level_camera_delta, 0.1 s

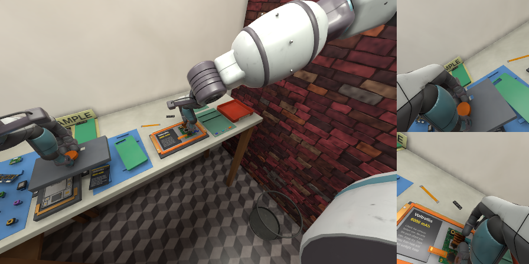R -43 380 432, 0 100 0, -39 0 92, 6, tips 24 39 134, 27 75 136, 9 56 78. L -360 310 225, 1 100 3, 53 2 -85, 28, tips 21 -35 154, 34 -83 155, 9 -83 154. Base. Camera 428, 0 70 71, 100 0 0

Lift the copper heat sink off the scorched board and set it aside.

R481503495500499500494t502515492i503485492m500500501 L500500500500500500484t501491498i499506499m500504499 B500500500
